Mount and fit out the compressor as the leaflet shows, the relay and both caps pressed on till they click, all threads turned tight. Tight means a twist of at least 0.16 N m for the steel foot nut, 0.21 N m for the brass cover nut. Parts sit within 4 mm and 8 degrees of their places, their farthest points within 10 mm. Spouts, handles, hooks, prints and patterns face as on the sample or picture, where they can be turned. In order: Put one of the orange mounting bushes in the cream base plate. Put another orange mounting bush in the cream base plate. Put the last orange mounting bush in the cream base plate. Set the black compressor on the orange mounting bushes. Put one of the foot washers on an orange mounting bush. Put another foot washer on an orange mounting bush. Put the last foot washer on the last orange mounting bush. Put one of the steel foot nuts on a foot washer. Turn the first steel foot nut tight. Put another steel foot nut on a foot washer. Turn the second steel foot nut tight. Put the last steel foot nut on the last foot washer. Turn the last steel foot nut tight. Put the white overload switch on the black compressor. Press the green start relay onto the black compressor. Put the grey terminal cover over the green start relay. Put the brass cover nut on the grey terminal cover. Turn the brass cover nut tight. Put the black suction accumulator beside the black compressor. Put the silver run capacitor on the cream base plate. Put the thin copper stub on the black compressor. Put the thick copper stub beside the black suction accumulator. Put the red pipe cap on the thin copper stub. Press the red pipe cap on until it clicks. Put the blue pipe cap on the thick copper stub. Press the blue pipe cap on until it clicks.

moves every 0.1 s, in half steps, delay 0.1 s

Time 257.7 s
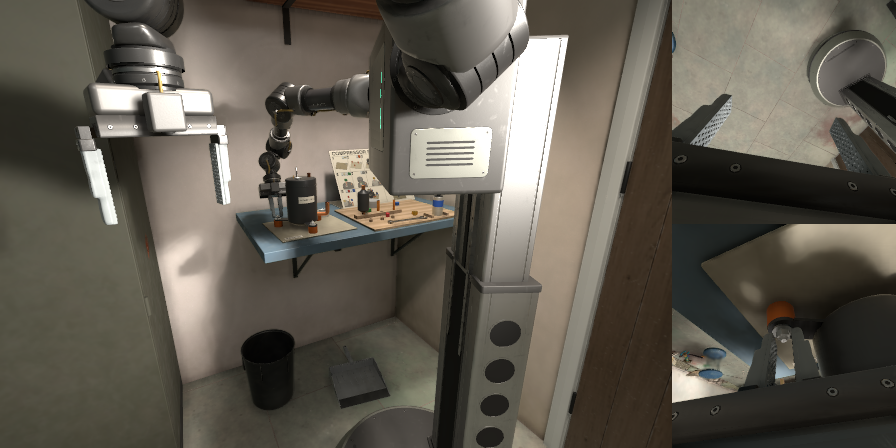C516 R446576544516589458594500535022e462474531 L456519340500600500574500568110e484428288

hold
hold
R500500500500492500500
R500500500500476500500
R502500499500450500500
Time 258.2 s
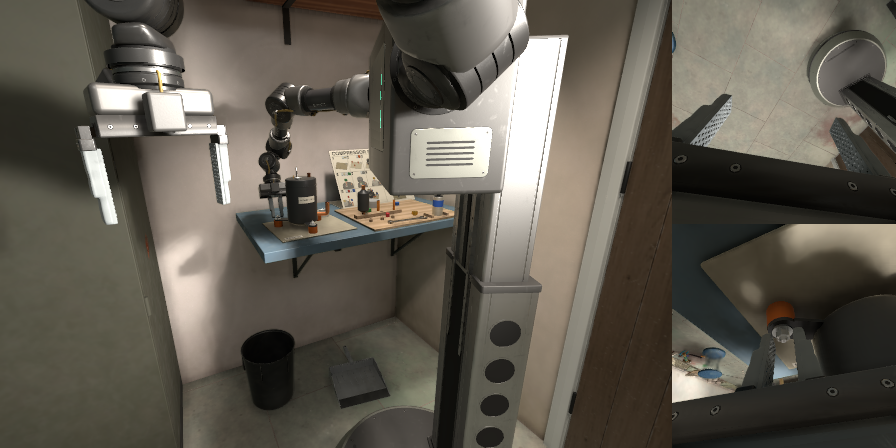C516 R446576544517589458593500536021e462474531 L456519340500600500574500568110e484428288

R503500501500420500500
R501500502500400500500
R501500502500394500500
R503498501499392498500e455520391
